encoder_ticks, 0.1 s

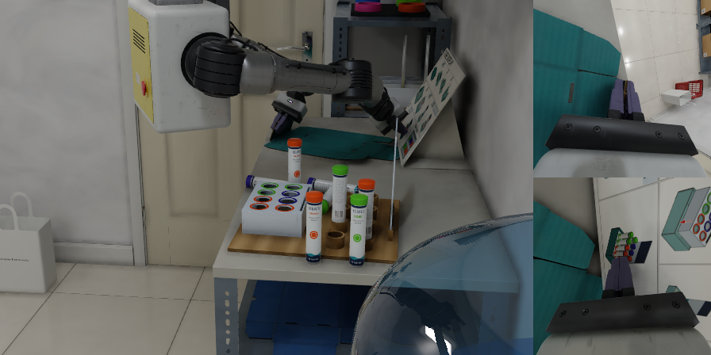R joints 80 -11 -111 48 44 -40 8, 702 155 918, 72 25 -64, 69 -22 69, 0. L joints 77 61 -104 98 115 -92 -100, 376 346 902, -65 -22 -73, -61 72 33, 3. Torso joints 358. Base. Camera -374 -1730 1528, 31 89 -34, 94 -33 0
2956,1925,787,2590,2548,1597,2141,0,2926,2744,869,3162,3359,1002,911,3,358,0,0,2048

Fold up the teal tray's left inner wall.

2951,1925,786,2569,2553,1609,2129,5,2929,2739,869,3156,3363,990,918,24,358,0,0,2048
